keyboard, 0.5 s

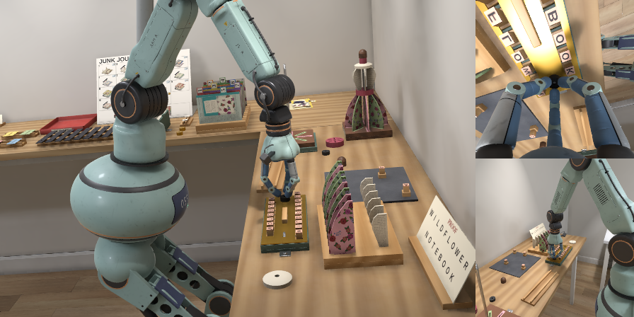R 52 554 1385, 0 100 0, -56 0 83, 13, tips 0 -15 146, 13 7 146, -13 7 147. Base. Camera 604, -4 31 95, 99 11 0

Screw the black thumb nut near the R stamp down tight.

> f6 s1 e43
